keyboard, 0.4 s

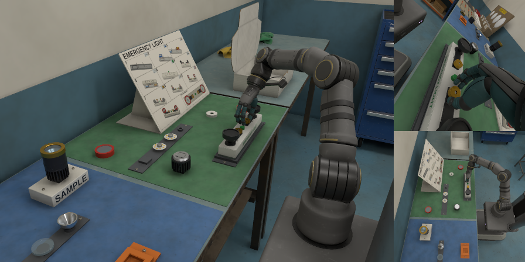R 173 515 1055, 0 100 1, -72 0 -69, 28, tips 12 19 104, 20 60 105, 6 60 105. Base. Camera 1357, 1 47 88, 100 -1 0

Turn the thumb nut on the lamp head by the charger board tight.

> q12 x20 thumb 0 3 -2 index -1 2 -1 middle 0 2 -1
